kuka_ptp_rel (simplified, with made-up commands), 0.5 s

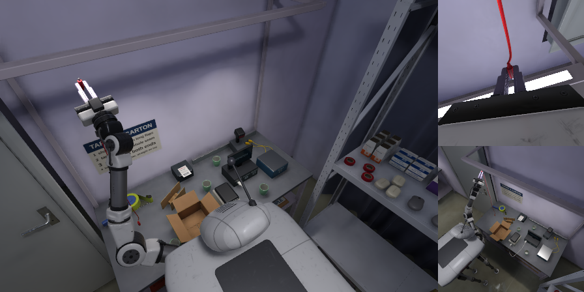R joints -71 116 32 78 137 42 141, 707 246 909, 82 19 53, -22 98 -1, 11. Torso joints 636. Base. Camera -80 179 1253, 65 -35 -68, -48 -88 -1

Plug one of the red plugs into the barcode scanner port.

PTP_REL {A1 14.08, A2 4.00, A3 4.99, A4 -9.78, A5 1.01, A6 -8.19, A7 -0.91}
GRIP(0.0)
